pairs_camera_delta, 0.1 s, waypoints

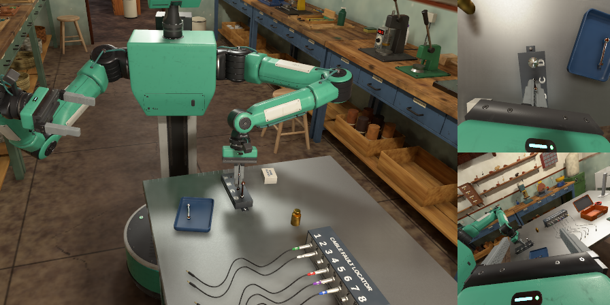R -351 -88 928, 98 17 12, -3 67 -74, 110. L 32 100 1286, -3 96 27, -100 -2 -5, 2. Camera 792, 4 -86 -51

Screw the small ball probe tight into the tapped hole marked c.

R: position x=+0 y=+1 z=-1 | L: position x=+5 y=+1 z=-2 rotation rx=-1.3 ry=+34.5 rz=+19.8 grip=-2
